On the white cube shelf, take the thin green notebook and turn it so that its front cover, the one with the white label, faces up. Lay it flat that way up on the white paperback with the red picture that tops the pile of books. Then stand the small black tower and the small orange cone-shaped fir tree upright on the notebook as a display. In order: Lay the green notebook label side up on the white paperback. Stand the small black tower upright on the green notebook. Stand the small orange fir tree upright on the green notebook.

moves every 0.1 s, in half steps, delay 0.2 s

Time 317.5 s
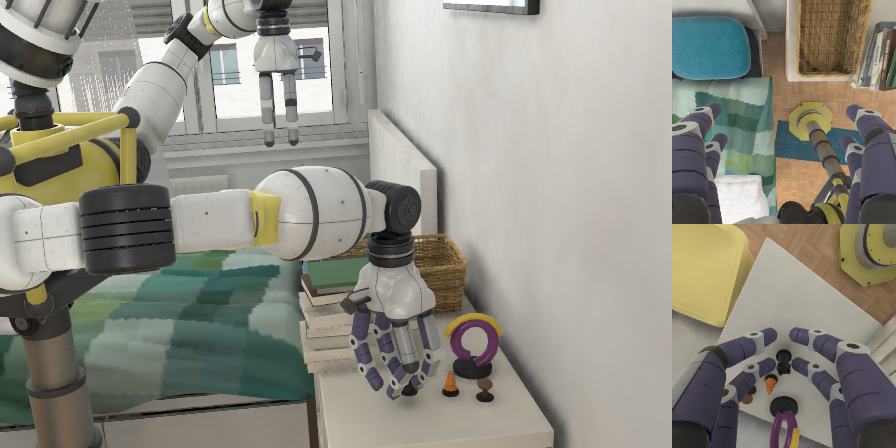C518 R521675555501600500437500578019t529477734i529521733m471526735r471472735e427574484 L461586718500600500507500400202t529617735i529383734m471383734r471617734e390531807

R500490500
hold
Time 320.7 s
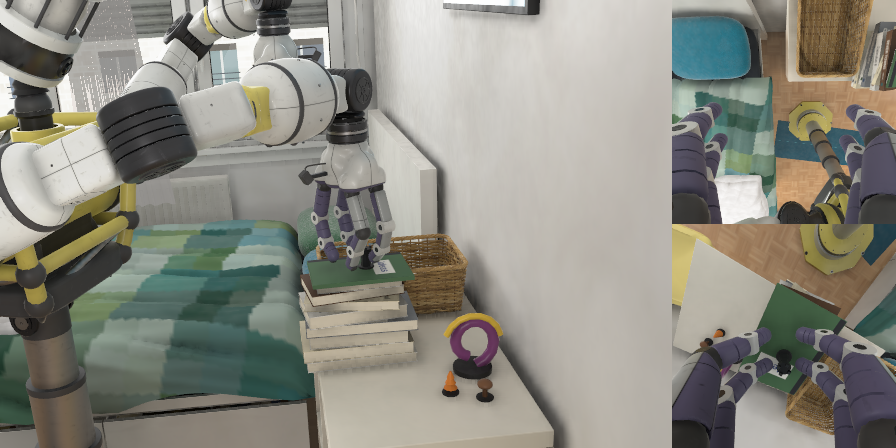C518 R504634609500600500443500582043t529466735i529534735m471535734r471465734e429550518 L461586718500600500507500400202t529617735i529383734m471383734r471617734e390531808

R500476500500504500500
R502452496502506498500
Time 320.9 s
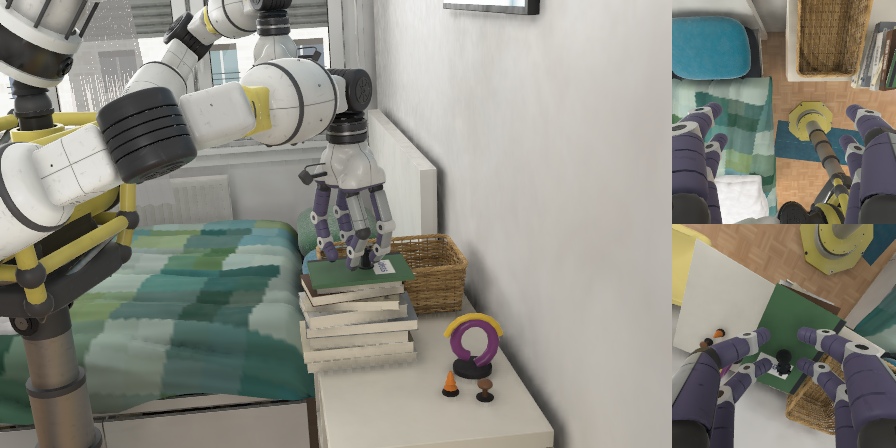C518 R504633609500600500443500582044t529465734i529535734m471535734r471465734e429550518 L461586718500600500507500400202t529617735i529383734m471383734r471617734e390531808

R515436479502510496500t500503499i500496499m500496499r500504499
R531438458502512494500t500503500i500497500m500497500r500503500
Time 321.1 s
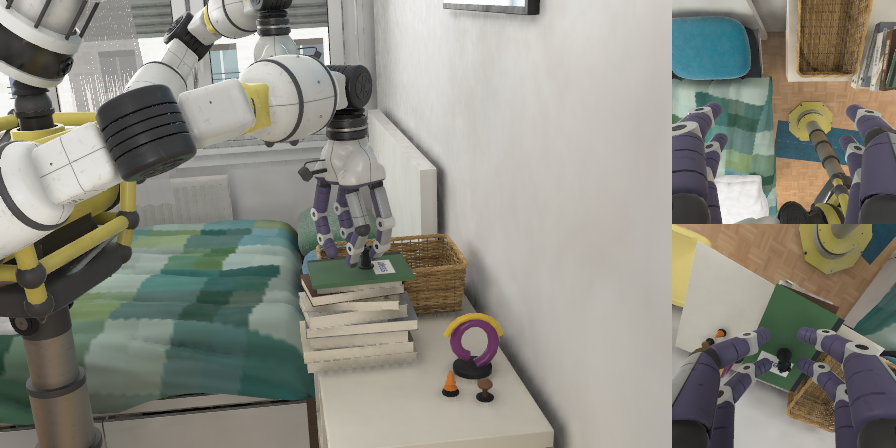C518 R504629609501600501445500583044t529465734i529535735m471535734r471465735e428548517 L461586718500600500507500400202t529617735i529383734m471383734r471617734e390530807

R546472437502510496500i500496499m500496499r500504499
R555510425502508496500i500499501m500499501r500501501
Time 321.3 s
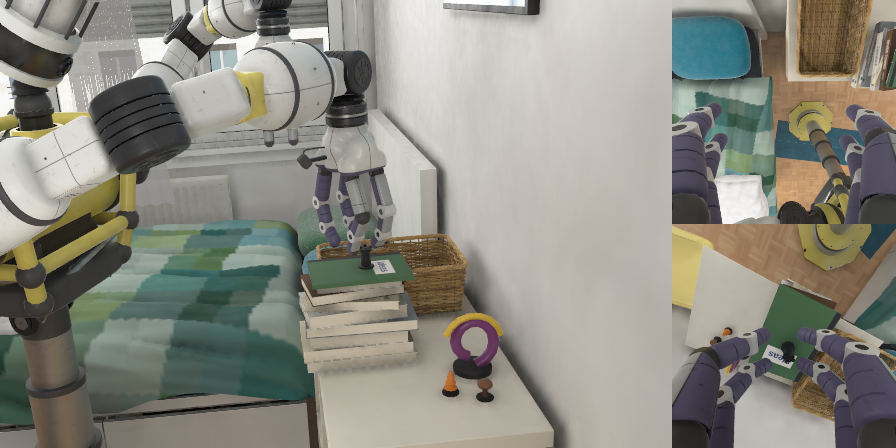C518 R507621605503600501448501586040t529467734i529533734m471533734r471467734e427545516 L461586718500600500507500400202t529617735i529383734m471383734r471617734e390531808

R557538423502506498500t500502499i500497499m500497499r500503499
R557544421502506498500t500500501i500500501m500500501r500500501
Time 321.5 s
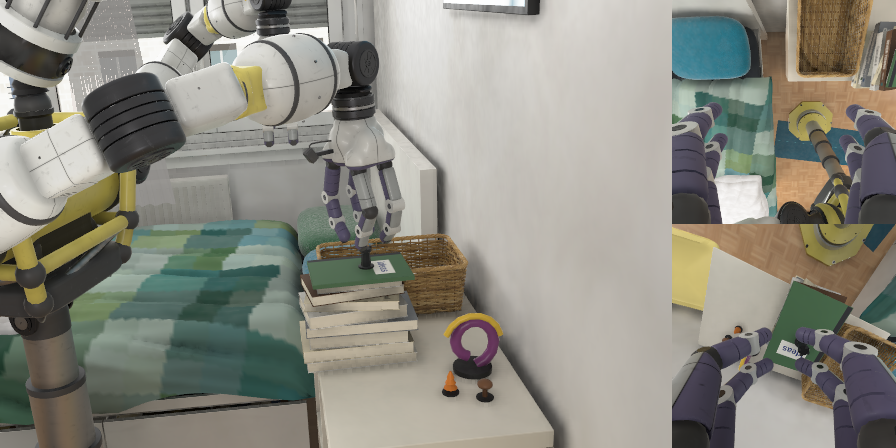C518 R513622597504600502451500587038t529468734i529532734m471531734r471468734e427546512 L461586718500600500507500400202t529617735i529383734m471383734r471617734e390531808

R553550425t500499500
R553554425t500499501
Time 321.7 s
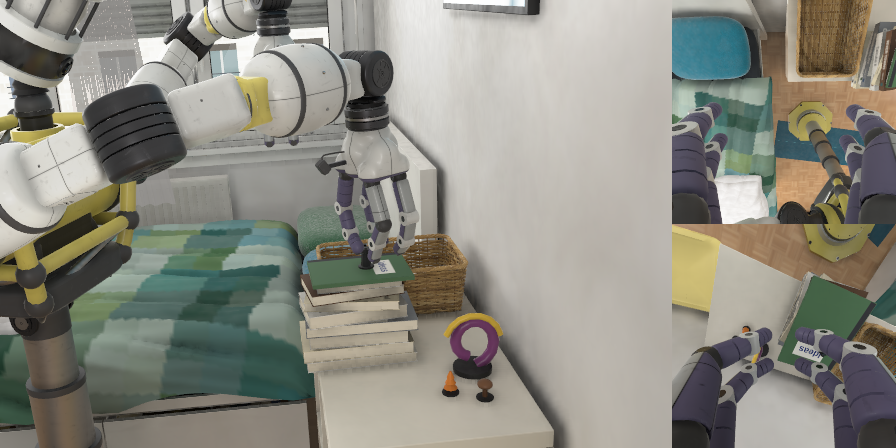C518 R519626589504600503453499588036t529469734i529531734m471530734r471469734e428550508 L461586718500600500507500400202t529617735i529383734m471383734r471617734e390531808

R550558431500502496500
R550562431
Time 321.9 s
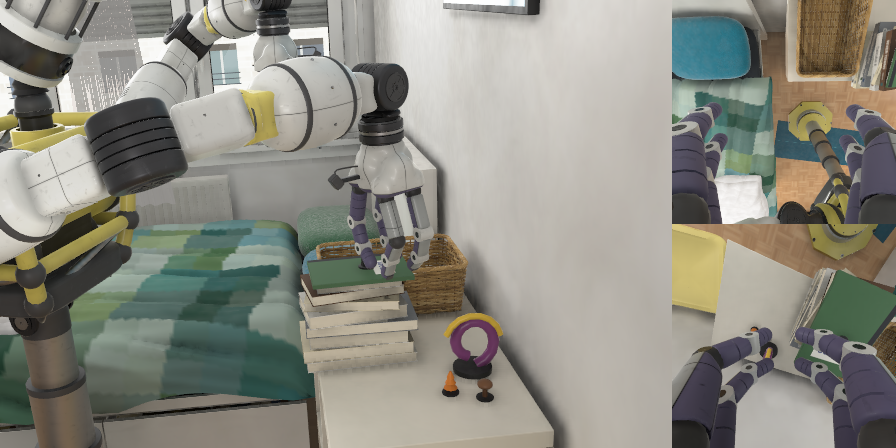C518 R525632581504600504453499588038t529468735i529532735m471532735r471468735e429554505 L461586718500600500507500400202t529617735i529383734m471383734r471617734e390531808

R544568437
R542576444498502498500
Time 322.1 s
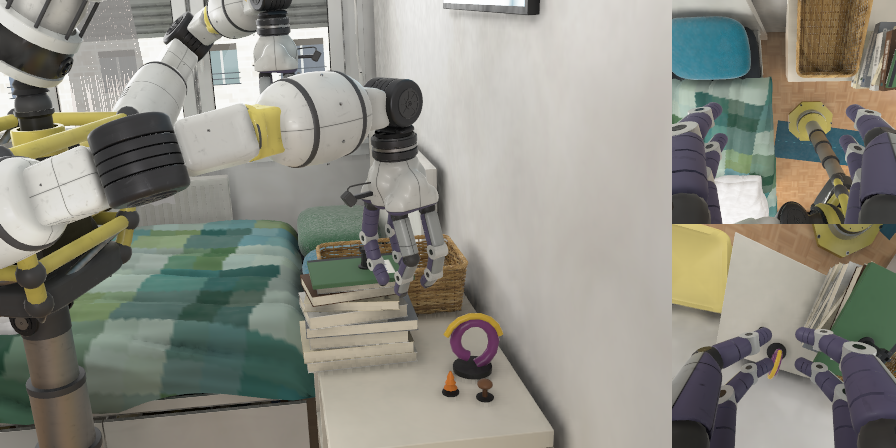C518 R530639574505600504454499589038t529468735i529532735m471532735r471468735e430559502 L461586718500600500507500400202t529617735i529383734m471383734r471617734e390531808

R535586456
R528592466
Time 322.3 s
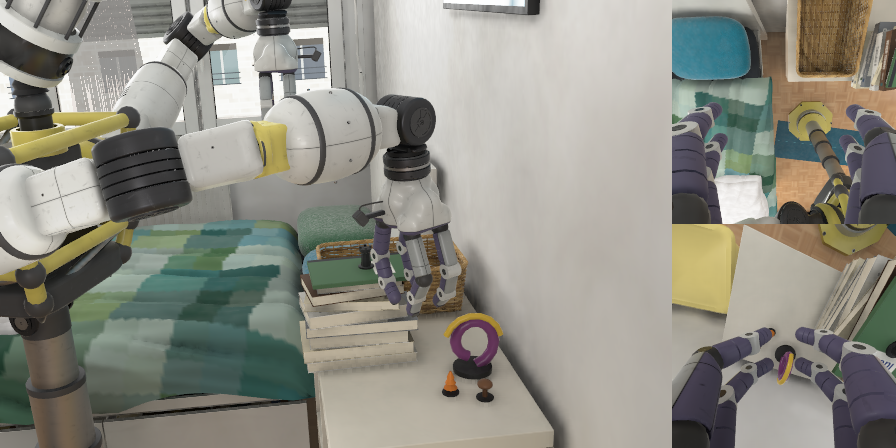C518 R535646567505600504454498589038t529468735i529532735m471532735r471468735e431564501 L461586718500600500507500400202t529617735i529383734m471383734r471617734e390531808

R519594479
R513588491e504534494
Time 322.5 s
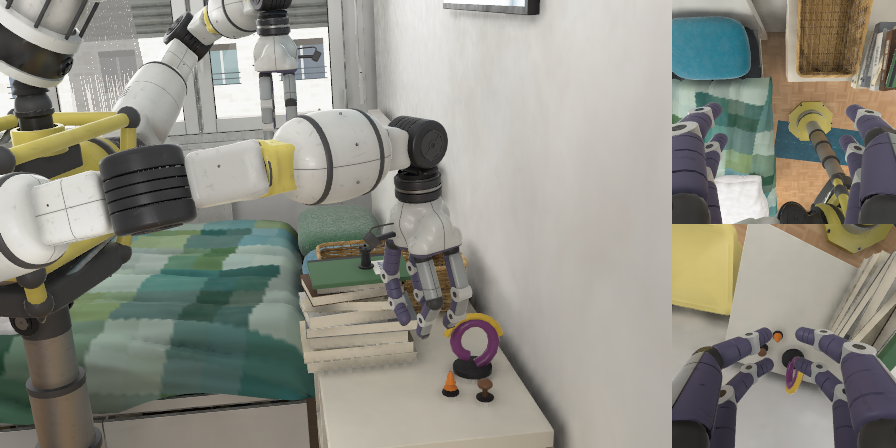C518 R538656563504600504455498589038t529468735i529532735m471532735r471468735e432570501 L461586718500600500507500400202t529617735i529383734m471383734r471617734e390531808

R508568499
R504540502
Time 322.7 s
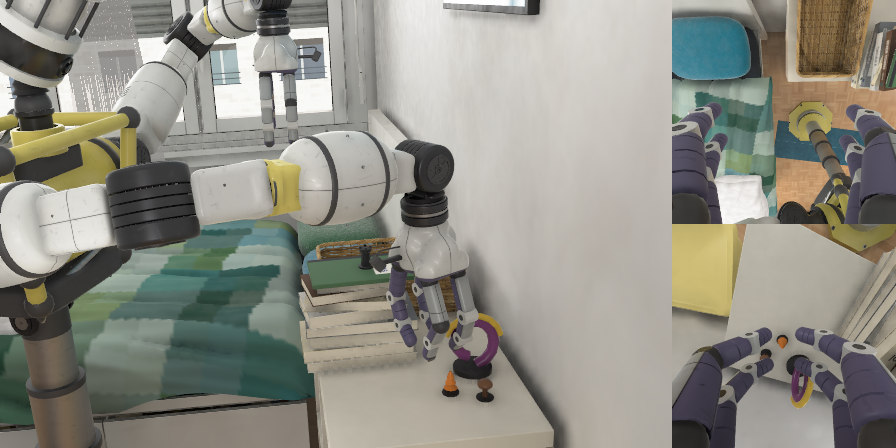C518 R539666562504600504455499589038t529468735i529532735m471532735r471468735e433574501 L461586718500600500507500400202t529617735i529383734m471383734r471617734e390531808

R500516502
hold
